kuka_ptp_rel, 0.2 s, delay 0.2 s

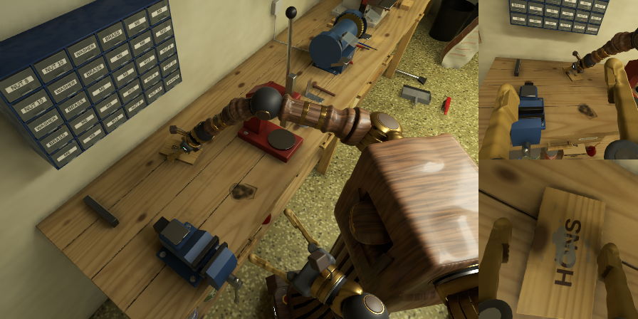R joints 106 20 -16 64 -73 3 -94, 637 -546 39, 56 -34 -76, -52 -85 0, 100. L joints 134 54 60 142 3 24 135, 408 36 396, 56 -82 -12, -72 -56 41, 100. Torso joints 437. Camera 518 287 977, -10 -62 -78, -99 15 1

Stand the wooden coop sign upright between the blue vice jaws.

R: PTP_REL {A1 -1.15, A2 0.40, A3 0.83, A4 -0.91, A5 -0.87, A6 0.16, A7 0.42}
L: PTP_REL {A1 0.08, A2 -0.29, A3 0.06, A4 0.02, A5 0.13, A6 0.23, A7 0.06}
